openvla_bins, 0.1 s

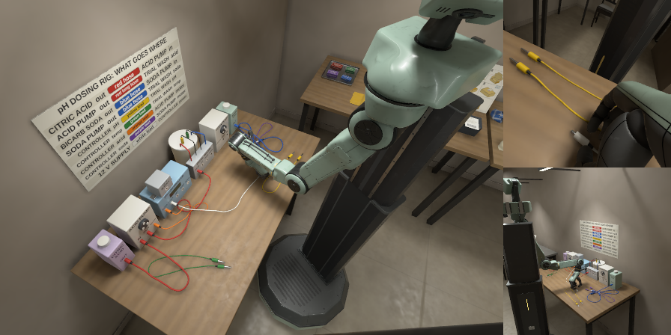R 51 18 1385, -2 39 92, 87 46 -17, 12, tips 22 35 129, 23 78 131, 8 53 89, -13 48 80. Base. Camera 1976, 3 -62 -78

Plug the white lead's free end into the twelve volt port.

128 131 132 128 128 128 27 128 128 128 128 128 128 128 128 128 128 128 128 128 128 128
